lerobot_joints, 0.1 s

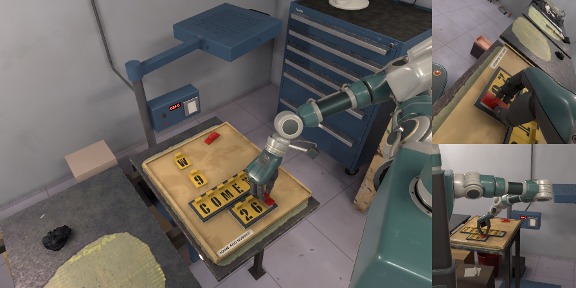R joints 32 83 -60 120 101 -42 -48, 353 -220 60, -6 3 -100, 34 94 1, 9, tips 15 31 124, 24 56 125, 6 54 125, -10 41 57, -21 41 52. Torso joints 718. Camera 172 328 808, 38 -62 -69, -87 -50 -4
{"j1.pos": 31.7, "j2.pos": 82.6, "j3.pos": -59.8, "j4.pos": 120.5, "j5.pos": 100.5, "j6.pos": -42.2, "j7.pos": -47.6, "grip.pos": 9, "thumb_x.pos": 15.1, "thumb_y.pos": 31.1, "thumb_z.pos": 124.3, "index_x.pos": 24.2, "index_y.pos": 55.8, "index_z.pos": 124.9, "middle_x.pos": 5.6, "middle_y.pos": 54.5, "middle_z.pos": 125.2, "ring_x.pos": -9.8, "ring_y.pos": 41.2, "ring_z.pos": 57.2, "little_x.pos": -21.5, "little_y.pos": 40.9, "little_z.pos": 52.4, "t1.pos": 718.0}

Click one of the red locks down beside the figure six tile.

{"j1.pos": 33.4, "j2.pos": 81.9, "j3.pos": -62.2, "j4.pos": 119.5, "j5.pos": 101.4, "j6.pos": -42.1, "j7.pos": -50.1, "grip.pos": 0, "thumb_x.pos": 16.8, "thumb_y.pos": 48.0, "thumb_z.pos": 118.8, "index_x.pos": 22.5, "index_y.pos": 48.8, "index_z.pos": 122.2, "middle_x.pos": 5.2, "middle_y.pos": 44.9, "middle_z.pos": 120.4, "ring_x.pos": -10.6, "ring_y.pos": 41.8, "ring_z.pos": 55.9, "little_x.pos": -21.3, "little_y.pos": 41.5, "little_z.pos": 51.1, "t1.pos": 718.2}
